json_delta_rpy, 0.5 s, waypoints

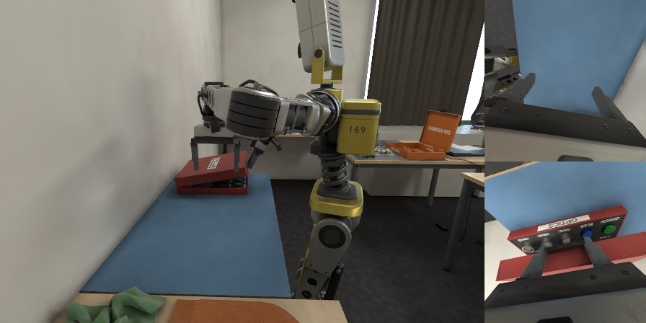R 374 -184 101, 42 15 -89, -33 94 0, 70. L 309 293 232, 0 0 -100, 97 25 0, 110. Base. Camera -39 959 466, 36 -89 -28, -93 -37 0

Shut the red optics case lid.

{"right": {"position": {"x": -7.4, "y": -1.1, "z": -39.3}, "rotation": {"roll": 0.1, "pitch": -0.4, "yaw": 0.0}, "grip": 0.58}, "left": {"position": {"x": -0.2, "y": 0.2, "z": 0.0}}}
